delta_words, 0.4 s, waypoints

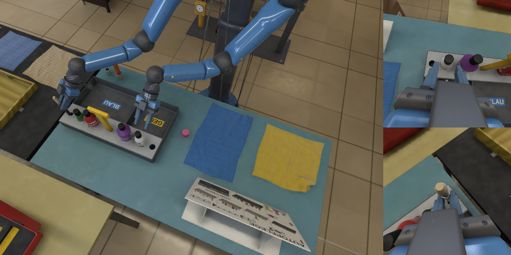R -593 945 595, -52 74 -43, -64 0 77, 17. L -198 900 477, -30 74 -60, -90 0 45, 41. Base. Camera 1911, 2 89 45, 100 -2 0

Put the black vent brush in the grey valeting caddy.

R down 56 tipaway 2 tipright 2 close 17 L left 2 down 4 near 2 tipaway 0 B501500500
